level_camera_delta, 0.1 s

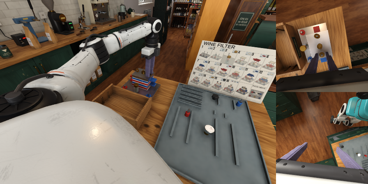R 482 86 -254, 0 100 0, -59 0 81, 128. L 69 376 602, 0 100 0, 55 0 84, 32. Base. Head 54 41. Camera 505, 0 66 75, 100 0 0

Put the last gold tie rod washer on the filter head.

R500500501 L500475500500500500500 B500500500
